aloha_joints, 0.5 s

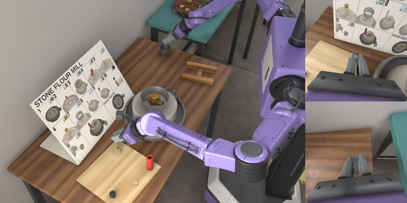R joints 111 73 56 118 33 57 56, 577 -322 79, 69 -3 -72, -10 -99 -5, 20. L joints 105 68 64 100 59 42 23, 641 343 97, 69 -12 -71, -18 -98 0, 11. Torso joints 622. Camera 358 1040 1065, 14 -67 -72, -98 -21 0
[1.835, 1.195, 1.111, 1.747, 1.027, 0.739, 0.396, 0.12, 1.933, 1.267, 0.972, 2.052, 0.568, 0.996, 0.972, 0.21, 0.622]

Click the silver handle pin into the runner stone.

[1.863, 1.201, 1.117, 1.754, 1.047, 0.772, 0.367, 0.00, 1.929, 1.281, 0.960, 2.045, 0.549, 0.997, 0.974, 0.21, 0.622]
